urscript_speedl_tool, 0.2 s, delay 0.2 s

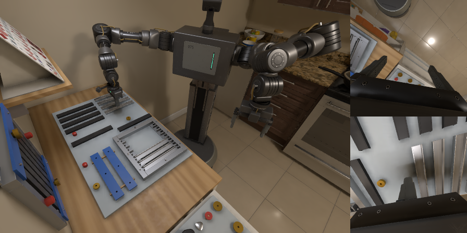R -340 692 882, 0 100 0, -65 0 76, 0. L 319 501 502, 0 100 0, 91 0 -41, 110. Base. Camera 1621, 3 66 75, 100 -4 0

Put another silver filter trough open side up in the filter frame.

speedl(in_tool([0.002, 0.021, 0.054, 0.00, 0.00, 0.00]), a=5) # right
rq_move(255) # right
speedl(in_tool([0.000, -0.002, -0.001, 0.00, 0.00, 0.00]), a=5) # left
rq_move(0) # left
set_base([0.000, 0.000, 0.00])
